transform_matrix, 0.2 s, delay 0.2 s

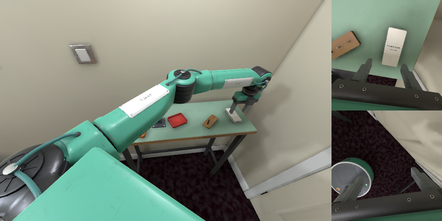R 381 -579 145, 0 0 -100, 0 -100 0, 110. L 738 -74 80, 0 1 -100, 61 -80 -1, 66. Head 30 44. Camera 126 38 544, 62 36 -70, 50 -87 0
right matrix: 1.000 -0.001 -0.002 0.381 -0.001 -1.000 0.002 -0.579 -0.002 -0.002 -1.000 0.145; gripper: 0.110
left matrix: 0.796 0.606 -0.005 0.738 0.606 -0.795 0.006 -0.074 0.000 -0.007 -1.000 0.080; gripper: 0.066
head: 0.522 0.768

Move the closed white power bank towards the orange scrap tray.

right matrix: 1.000 0.013 0.028 0.385 0.012 -1.000 0.011 -0.570 0.028 -0.011 -1.000 0.142; gripper: 0.070
left matrix: 0.798 0.602 -0.005 0.739 0.602 -0.798 0.006 -0.077 -0.001 -0.008 -1.000 0.071
